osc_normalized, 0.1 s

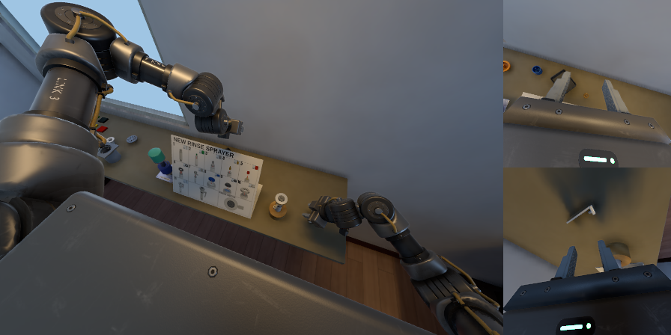R 449 -109 926, 29 32 -90, -94 29 -20, 40. L 584 274 1152, 70 6 -71, 8 -100 0, 60. Camera 118 27 1606, 55 20 -81, 34 -94 0

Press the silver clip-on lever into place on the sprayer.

[0.031, -0.025, -0.008, -0.018, 0.114, -0.232, 0.28, 0.000, 0.000, 0.000, 0.000, 0.000, 0.000, -0.10]
